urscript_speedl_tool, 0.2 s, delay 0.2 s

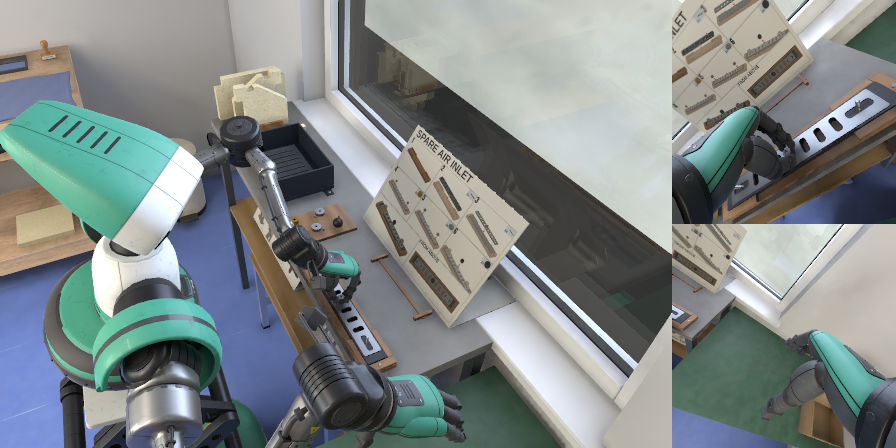R 84 648 332, 0 100 0, 92 0 39, 96, tips 15 -12 123, 21 106 124, 4 106 125, -13 107 122, -28 104 102. L 19 934 802, 2 100 0, -93 2 -38, 8, tips 16 -27 124, 24 -49 125, 6 -53 125, -10 -43 56, -22 -42 50. Base. Camera 981, 0 67 75, 100 0 0

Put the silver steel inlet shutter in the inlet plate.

speedl(in_tool([0.000, 0.000, 0.000, 0.00, 0.00, 0.00]), a=5) # right
rq_move(0) # right
set_thumb([0.000, 0.000, 0.000]) # right
set_index([0.000, 0.000, 0.000]) # right
set_middle([0.000, 0.000, 0.000]) # right
set_ring([0.000, 0.000, 0.000]) # right
set_little([0.000, 0.000, 0.000]) # right
speedl(in_tool([0.002, 0.009, -0.034, 0.00, 0.00, 0.04]), a=5) # left
rq_move(206) # left
set_thumb([0.000, 0.021, 0.000]) # left
set_index([0.000, -0.038, 0.000]) # left
set_middle([0.000, -0.037, 0.000]) # left
set_ring([0.001, 0.003, 0.010]) # left
set_little([0.000, 0.000, 0.000]) # left
set_base([0.000, 0.000, 0.00])
